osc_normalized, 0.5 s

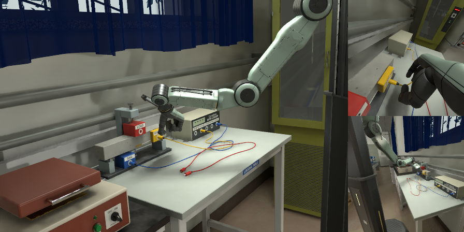R 624 -278 971, 21 -27 -94, -78 -62 1, 13, tips 22 33 128, 23 80 131, 8 52 90, -13 48 79. Base. Camera 822 1206 1387, -15 -96 -22, -98 17 -6

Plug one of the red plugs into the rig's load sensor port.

[-0.032, 0.045, 0.002, -0.029, -0.001, 0.193, 0.77, 0.000, 0.000, 0.000, 0.000, 0.000, 0.000, 0.000, 0.000, 0.000, 0.000, 0.000, 0.000, 0.000, 0.000, 0.000]
